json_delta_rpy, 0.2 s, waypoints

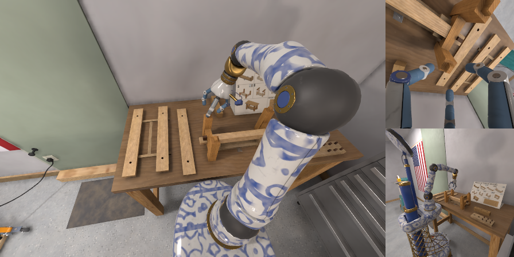R 471 -8 203, 1 33 -94, -1 94 33, 70, tips 0 -43 147, 37 22 147, -37 21 147. Base. Camera 15 140 642, 63 -9 -77, -14 -99 0

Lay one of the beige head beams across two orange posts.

{"arm": {"position": {"x": 136.4, "y": -66.1, "z": -48.4}, "rotation": {"roll": -13.1, "pitch": 0.5, "yaw": -0.4}, "thumb": {"thumb_x": 0.0, "thumb_y": 0.5, "thumb_z": -0.5}, "index": {"index_x": -0.3, "index_y": -0.4, "index_z": 0.2}, "middle": {"middle_x": -0.8, "middle_y": 0.7, "middle_z": -0.4}}, "base": {"forward": 0.2, "left": 0.6, "turn_left": 0.0}}
